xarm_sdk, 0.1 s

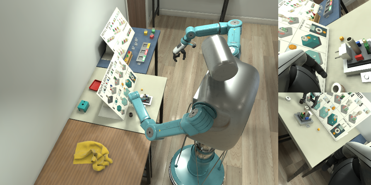R 390 -376 192, -21 -6 -98, 80 56 -20, 25, tips 15 19 124, 15 75 126, 6 43 74. L 548 49 57, 0 1 -100, -74 67 1, 27, tips 15 -18 125, 15 -76 125, 6 -43 74. Base. Camera -59 880 1419, 35 -53 -77, -87 -50 -6
right.set_servo_cartesian([390.0, -376.3, 191.6, -168.2, -3.8, 124.2])
right.set_gripper_position(217)
right.move_thumb(14.6, 19.3, 124.1)
right.move_index(15.1, 74.7, 125.5)
right.move_middle(5.9, 43.1, 74.2)
left.set_servo_cartesian([548.0, 48.5, 56.9, 179.5, 0.2, -132.4])
left.set_gripper_position(239)
left.move_thumb(14.7, -17.9, 124.5)
left.move_index(15.2, -76.2, 125.3)
left.move_middle(6.2, -43.5, 74.3)
base.move(0.0, 0.0, 0.0)

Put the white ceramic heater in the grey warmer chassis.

right.set_servo_cartesian([390.2, -376.2, 191.6, -168.2, -3.9, 124.2])
right.set_gripper_position(214)
right.move_thumb(14.6, 19.4, 124.1)
right.move_index(15.0, 74.3, 125.5)
right.move_middle(5.7, 43.4, 73.8)
left.set_servo_cartesian([548.0, 48.5, 39.9, 179.5, 0.2, -132.4])
left.move_thumb(14.8, -17.6, 124.5)
left.move_index(15.1, -75.9, 125.2)
left.move_middle(6.1, -43.5, 74.4)
